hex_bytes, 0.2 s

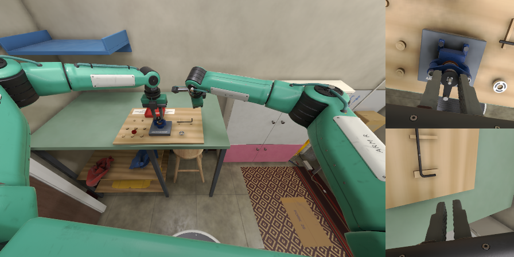R 14 387 583, 0 87 50, -18 -49 85, 10. L -181 427 529, 0 100 0, 100 0 2, 24. Camera 536, 0 70 72, 100 0 0

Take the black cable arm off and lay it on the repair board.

8547C5823802808825E8B803801776800800800DAA
